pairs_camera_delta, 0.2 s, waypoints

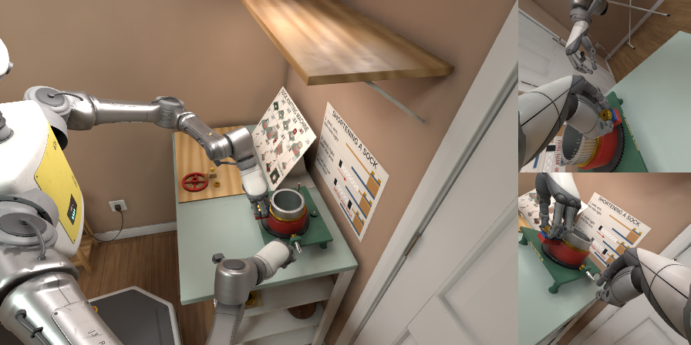R 59 252 870, 27 50 82, 67 -71 21, 7, tips 17 39 135, 26 62 136, 7 62 135, -10 43 72. L -5 117 1011, 18 67 72, -34 -64 69, 23, tips 16 -33 133, 25 -72 135, 6 -73 134, -11 -43 68. Base. Camera 898, 4 -75 -66

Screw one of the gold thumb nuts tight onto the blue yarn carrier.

R: position x=+0 y=+0 z=+0 grip=-1 thumb thumb_x=+0 thumb_y=+0 thumb_z=+0 middle middle_x=+0 middle_y=+0 middle_z=+0 ring ring_x=+0 ring_y=+0 ring_z=+0 | L: position x=+1 y=+0 z=-2 rotation rx=-0.5 ry=-6.3 rz=-6.9 grip=-3 thumb thumb_x=+0 thumb_y=-7 thumb_z=-2 index index_x=+1 index_y=+4 index_z=-1 middle middle_x=+0 middle_y=+2 middle_z=+0 ring ring_x=+0 ring_y=+0 ring_z=+3 | base forward=+0 left=+0 turn_left=+0.0
